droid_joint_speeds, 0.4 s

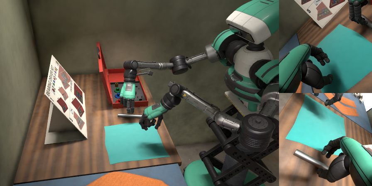R joints 64 22 -40 69 70 -84 -47, 601 -101 62, -3 -8 -100, 25 96 -9, 36, tips 15 22 124, 24 72 125, 6 72 125, -10 41 66, -21 39 60. L joints 85 47 -82 112 49 -71 61, 539 105 95, 0 0 -100, -99 14 0, 31, tips 14 -24 124, 24 -69 125, 6 -70 125, -10 -40 66, -21 -39 60. Torso joints 220. Base. Camera 758 988 810, -15 -84 -51, -99 16 3

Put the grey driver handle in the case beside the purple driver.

[-0.11, -0.03, -0.03, -0.11, -0.04, 0.14, -0.14, 0.63, 0.000, 0.000, 0.000, 0.000, 0.000, 0.000, 0.000, 0.000, 0.000, 0.000, 0.000, 0.000, 0.000, 0.000, 0.000, 0.00, 0.00, 0.00, 0.00, 0.00, 0.00, 0.00, 0.68, 0.000, 0.000, 0.000, 0.000, 0.000, 0.000, 0.000, 0.000, 0.000, 0.000, 0.000, 0.000, 0.000, 0.000, 0.000, 0.000, 0.000, 0.000, 0.000]
